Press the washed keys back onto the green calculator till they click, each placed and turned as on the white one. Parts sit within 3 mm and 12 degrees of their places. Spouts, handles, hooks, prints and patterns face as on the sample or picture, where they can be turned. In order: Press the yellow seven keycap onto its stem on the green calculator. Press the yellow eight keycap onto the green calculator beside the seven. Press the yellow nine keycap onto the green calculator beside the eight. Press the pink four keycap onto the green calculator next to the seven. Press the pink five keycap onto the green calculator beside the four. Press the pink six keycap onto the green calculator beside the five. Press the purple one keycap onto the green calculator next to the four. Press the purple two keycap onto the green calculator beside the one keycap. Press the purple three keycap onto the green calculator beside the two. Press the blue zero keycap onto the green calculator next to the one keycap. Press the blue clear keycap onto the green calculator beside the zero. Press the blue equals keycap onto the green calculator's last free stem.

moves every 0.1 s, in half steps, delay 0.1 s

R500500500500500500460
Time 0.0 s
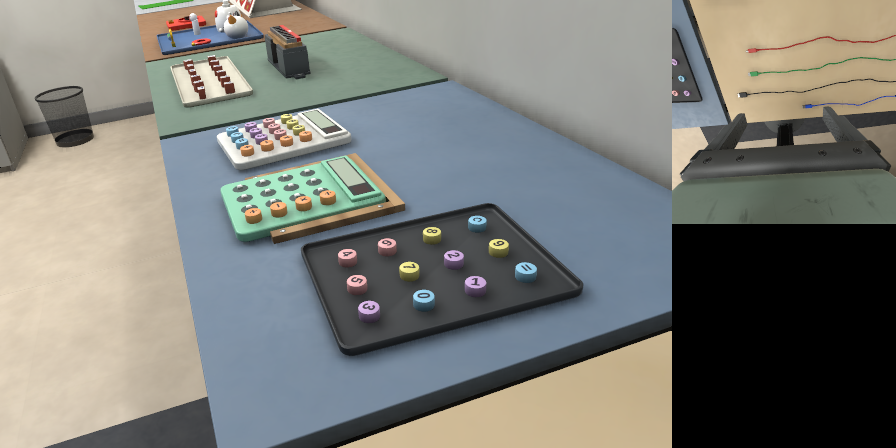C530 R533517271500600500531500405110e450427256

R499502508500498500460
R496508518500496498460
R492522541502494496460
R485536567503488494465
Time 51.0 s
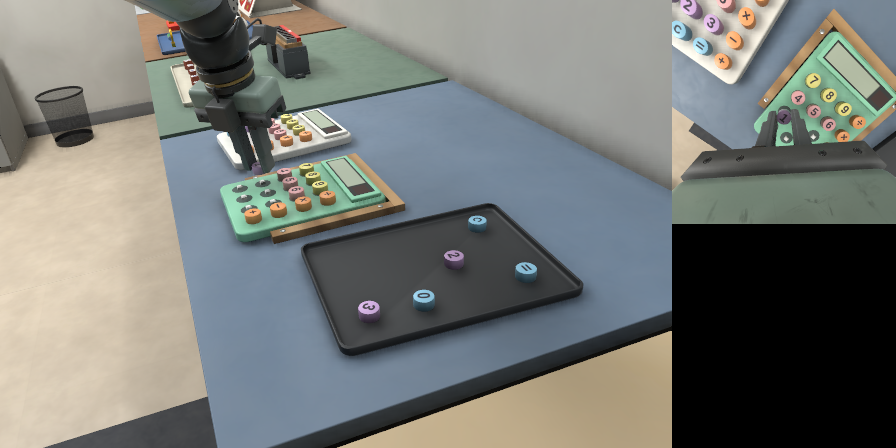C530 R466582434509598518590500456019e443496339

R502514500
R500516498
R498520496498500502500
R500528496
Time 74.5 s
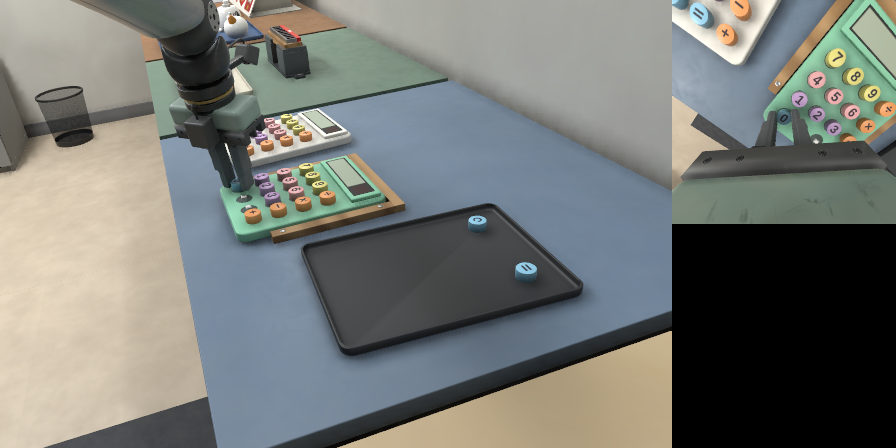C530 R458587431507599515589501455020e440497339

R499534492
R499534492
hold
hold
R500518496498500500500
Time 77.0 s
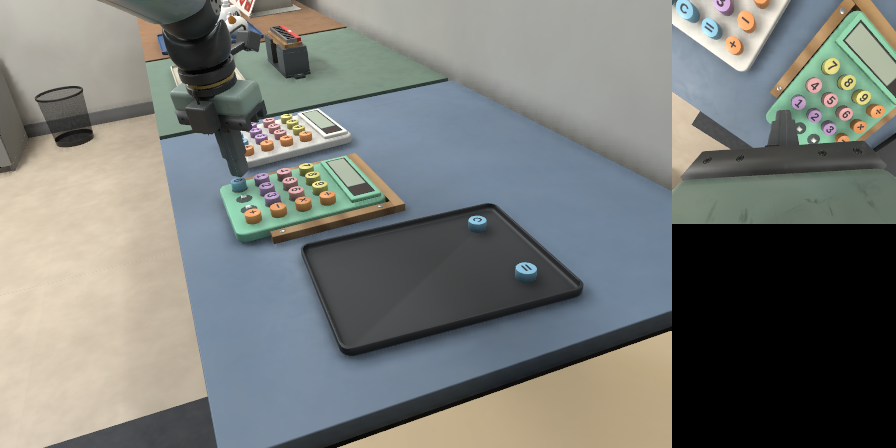C530 R459583433507599514590500456000e440497339

R500502500
R500506500
R500516500
R500526498
R501532494498500500500
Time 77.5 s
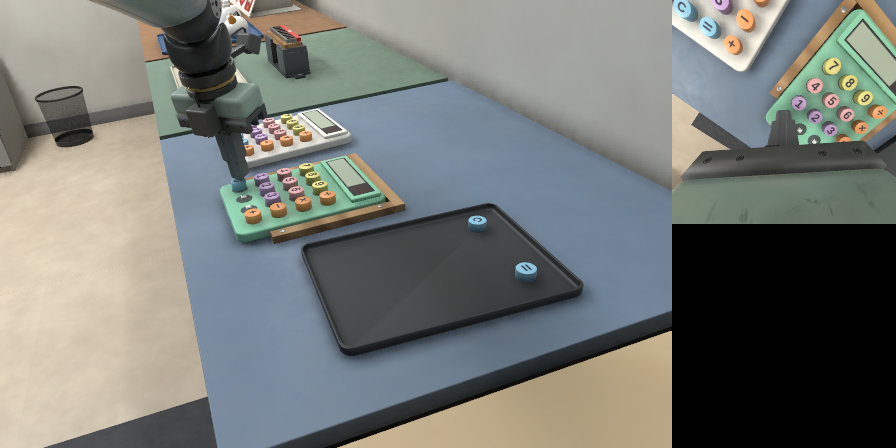C530 R459584433507599514590500456000e440498340

R499548492
R499552490494500499500
R499554490
hold
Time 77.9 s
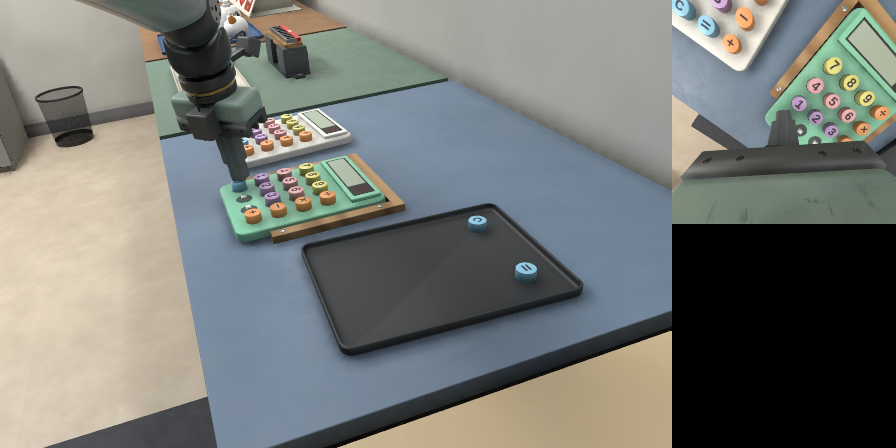C530 R459585433507599515590500456000e440499340

hold
R500528496498500502500
R500504500
R502490500500500500500
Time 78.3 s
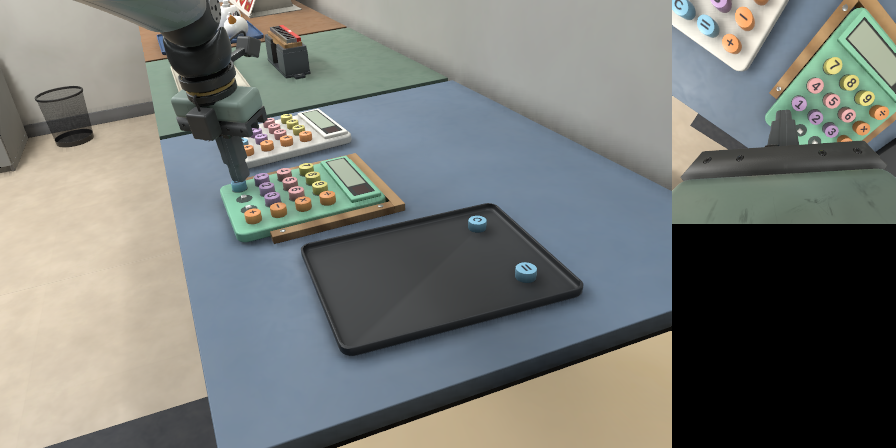C530 R459585433507599515590500456000e440499340

R504478498500502500500
R519468492500506500500
R538470482500514500530
R563476470498522500500
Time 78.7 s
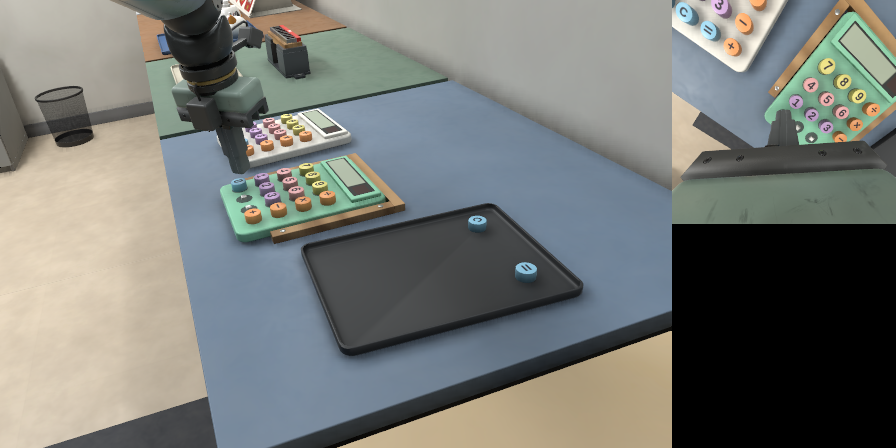C530 R461581432507599514589500454000e441496339

R582488460498528502500
R591498457498532502500
R591498455498532502500
R589502457498532502500
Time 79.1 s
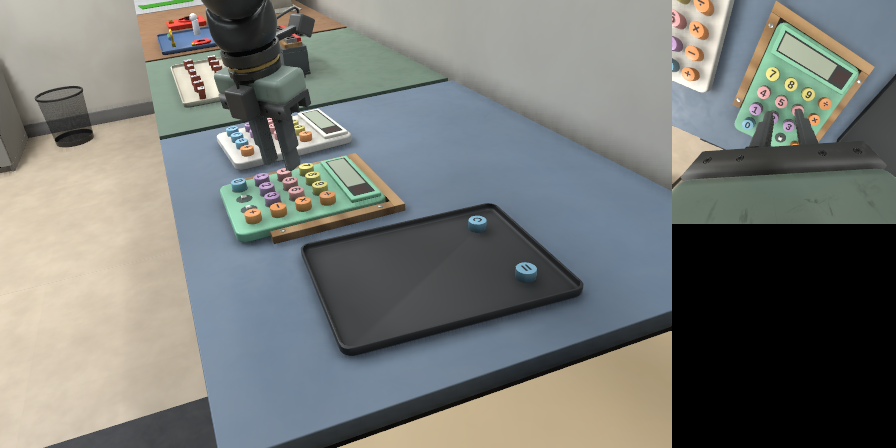C530 R475577425508599512579501439030e448489336

R591502457498532502500
R591500455498530502500
R591500455498530502500
R591504457498532502500
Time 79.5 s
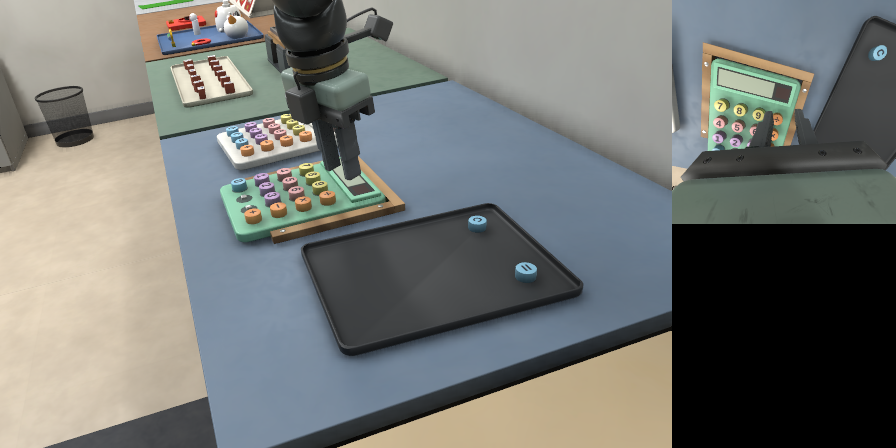C530 R495578415509599508562500421030e457487333

R591508457498532502500
R591516457500532502500
R589522457500532502500
R580528460498528502500
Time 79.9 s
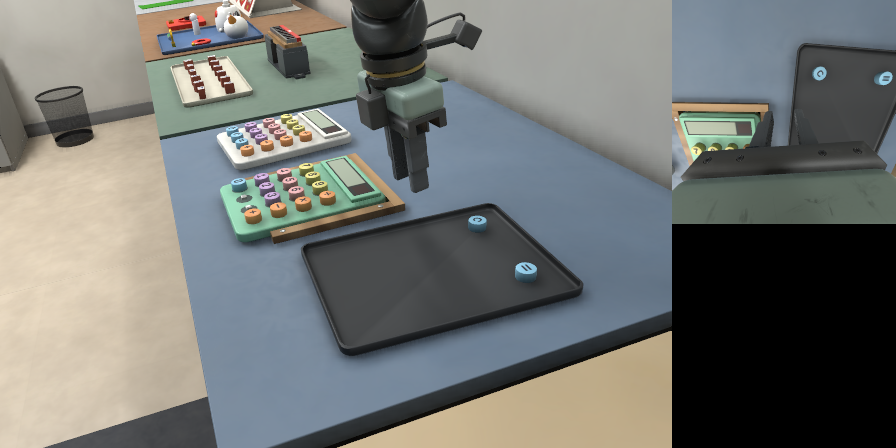C530 R518579404509599504538500408030e467490330

R567524469500522502500
R544518480500514502500
R523510490500508500500
hold
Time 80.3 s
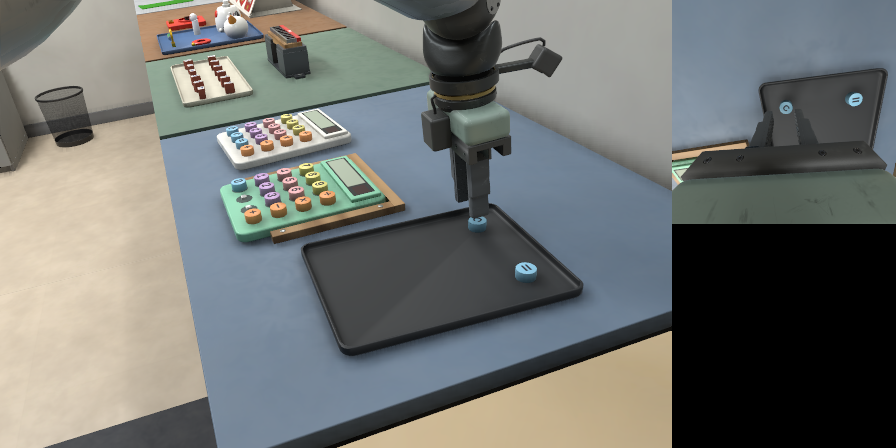C530 R533584397508600502521500402030e476497328

hold
R500500500
hold
R500502500
R500516500
R502528500
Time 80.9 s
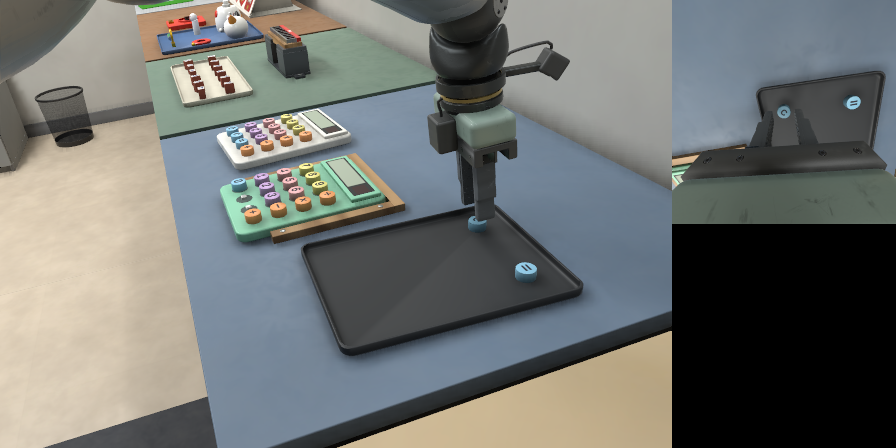C530 R534585397508600502520500402030e476498328

R502524500
R500512500
hold
hold
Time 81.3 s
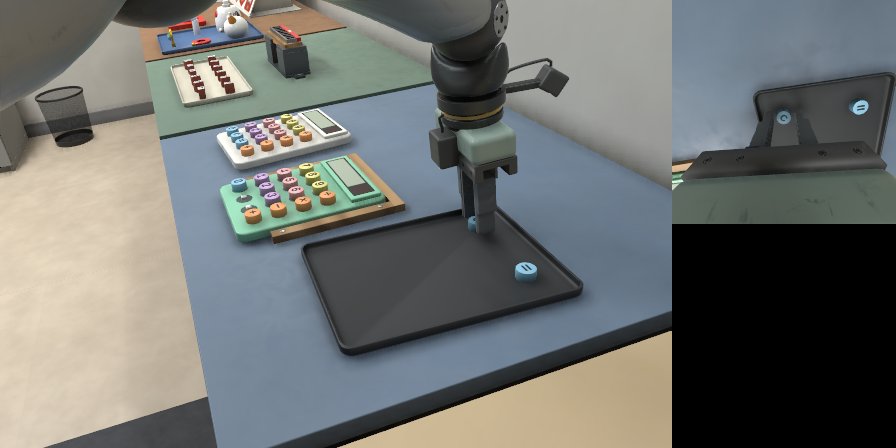C530 R534589397508600502520500402030e477501328

R500500500500500500470
hold
hold
hold
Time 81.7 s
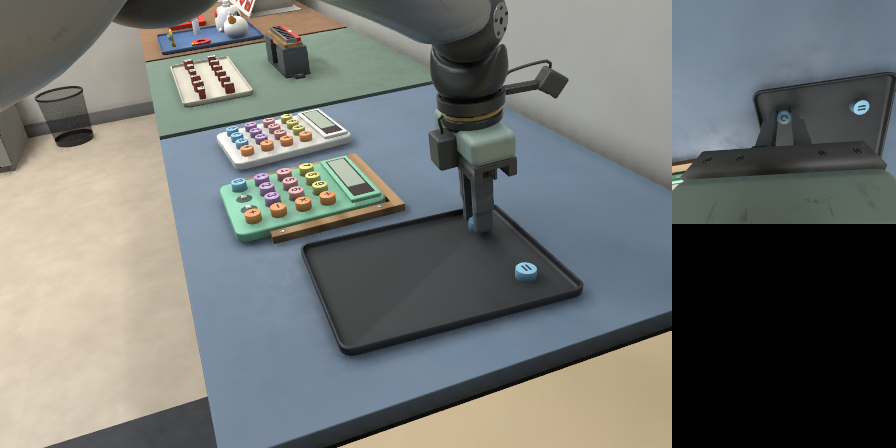C530 R534589397508600502520500402019e477501328

R500498500
R500482500
R496462502
R479448508500494500500
R456448516500484500500
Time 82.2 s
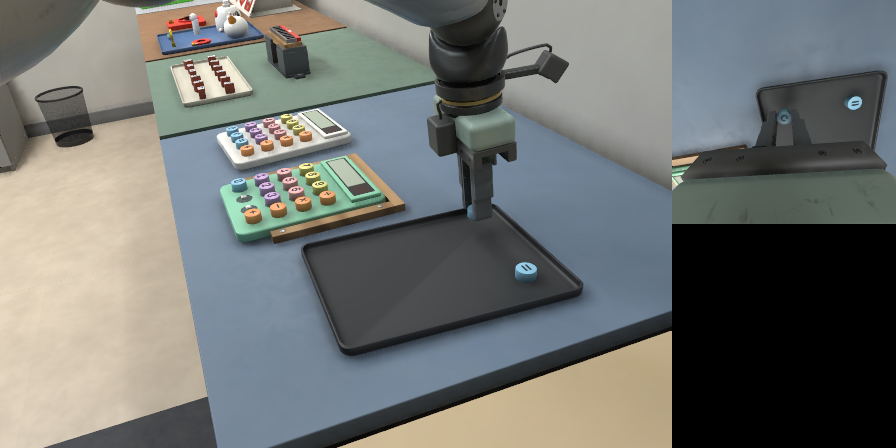C530 R533584397508600502521500402019e476498328

R429464525498474500500e451456509
R406482533498468500500
R398494538500464500500
R398498536500462500500
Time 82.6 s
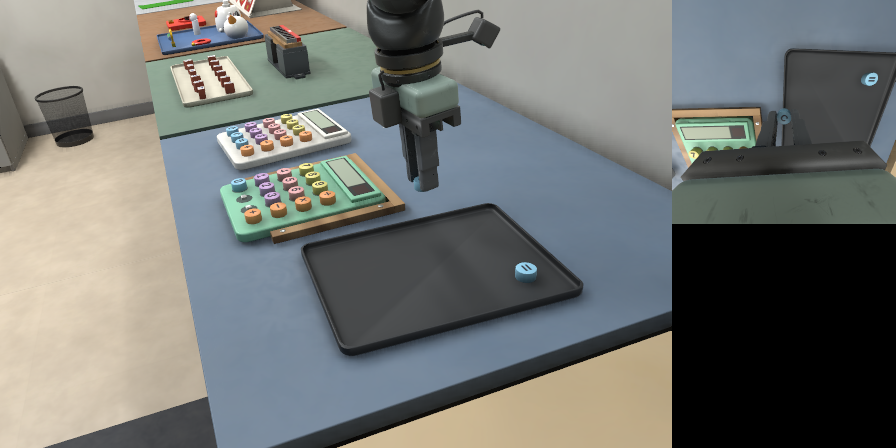C530 R516577403508600503541500409019e467488330

R398500538500464500500
R396500538500464500500
R396502538500464500500
R398504536500464500500
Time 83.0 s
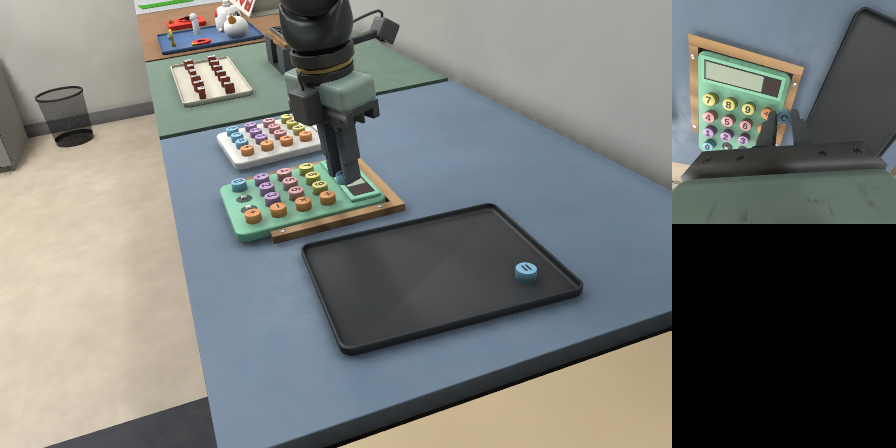C530 R496577410507600505562500422019e456484332

R398510536500462500500
R400514536500464502500
R408518535500468502500
R425516529502472500500
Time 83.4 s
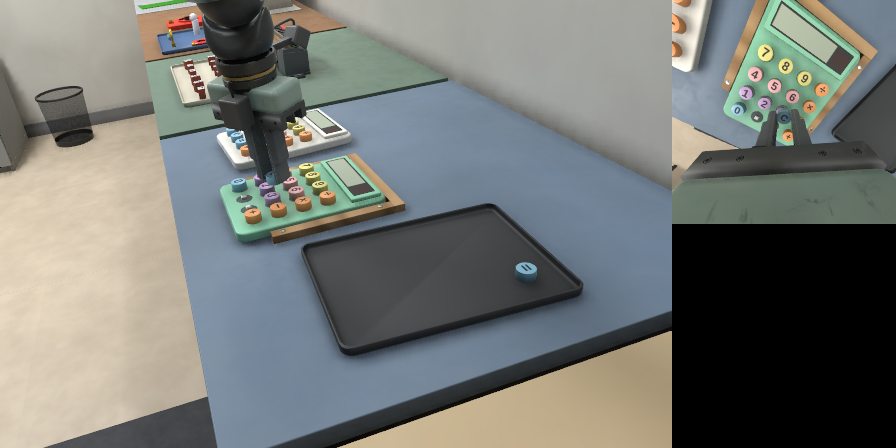C530 R470580420505600507584500445019e447485335

R450510517502482500500
R475506508500492500500
R492502503
R498500502
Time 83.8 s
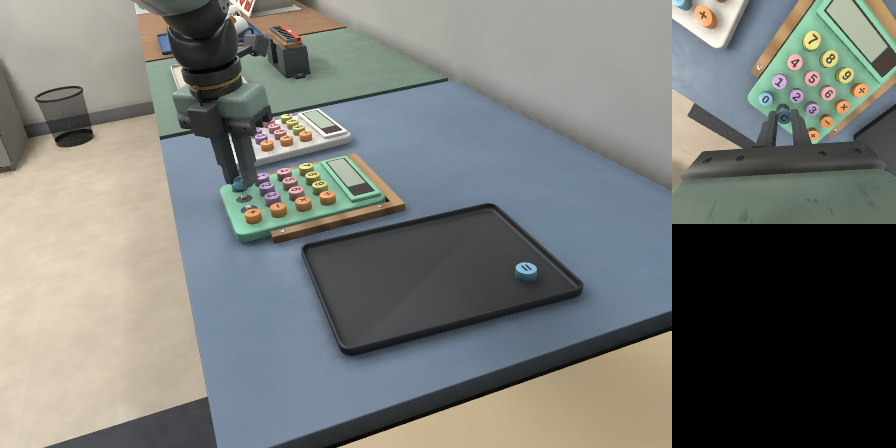C530 R461582423504600508589500455019e442488336

hold
hold
R500510500500498500500
R500518502
R500518502
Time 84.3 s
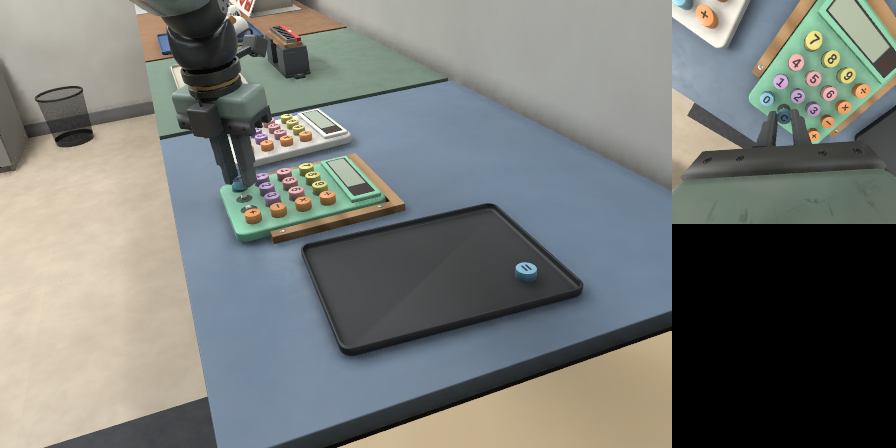C530 R461582423504600508590500456019e442489337

R500516500
R500518498
R498520496498500502500
R499526494
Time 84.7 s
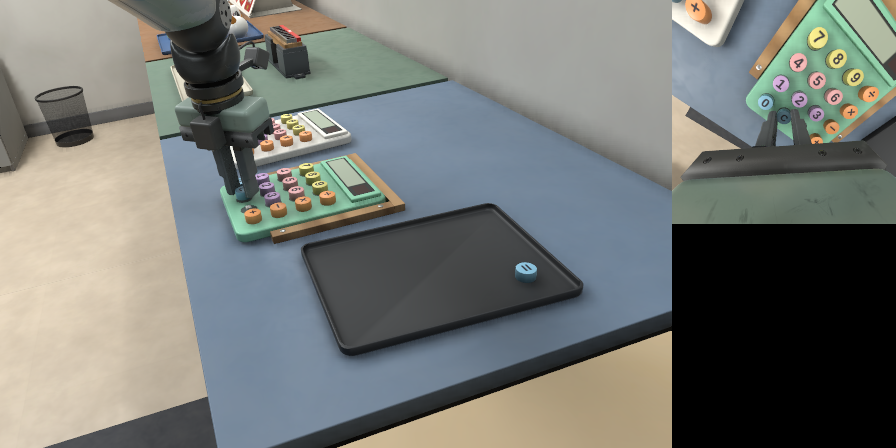C530 R461586423504600508590500456019e442491337

R499534494496500502500
R499536492
hold
hold
